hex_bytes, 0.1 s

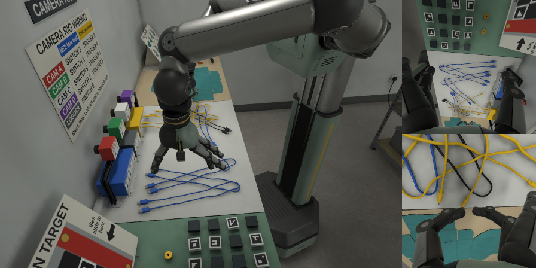R -127 731 1278, -16 99 6, -97 -14 -20, 11, tips 0 -15 129, 23 102 130, 0 13 130, -23 102 130. L -72 456 442, -1 100 0, -100 -1 -6, 126, tips 0 76 145, 23 -102 129, 0 -74 147, -23 -102 129. Base. Camera 791, -3 62 78, 100 5 0

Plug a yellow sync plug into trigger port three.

800800800800800800E6D800800800800800800800800800800800800800800800800800800000800800800800800800800800800800800800800800800
